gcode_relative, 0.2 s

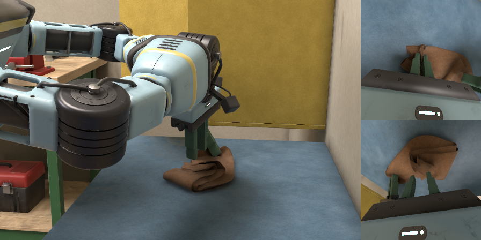R 552 -8 60, 3 27 -96, -57 -79 -24, 29. L 602 102 20, 51 -24 -83, -16 -97 18, 7. Base. Camera 479 -968 370, 4 97 -25, 100 -4 0

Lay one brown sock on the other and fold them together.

T1 G91 G1 X-13.5 Y-25.7 Z17.6 A-1.1 B1.1 C0.0 S28.5
T2 G91 G1 X-0.5 Y-1.1 Z3.5 A-0.1 B-0.1 C-0.2 S6.1
